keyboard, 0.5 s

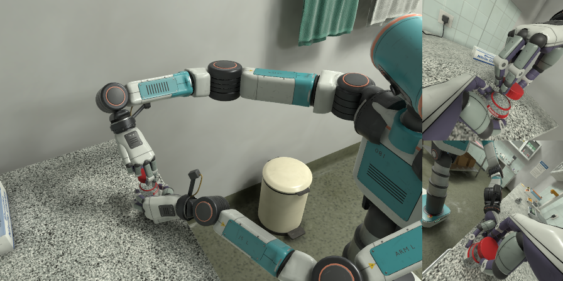R -176 716 690, 0 100 -1, 58 -1 -82, 41, tips 15 15 122, 24 71 124, 6 71 123, -8 28 64, -17 31 56. L -177 781 687, -40 41 82, 90 0 44, 50, tips 16 -14 122, 24 -79 123, 6 -78 123, -8 -29 67, -17 -30 58. Camera 1717, 0 65 76, 100 1 0

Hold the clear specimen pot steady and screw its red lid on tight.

R> d1 f7 s1 x15 L> d1 x15 ring 0 0 -1 little -1 0 -1
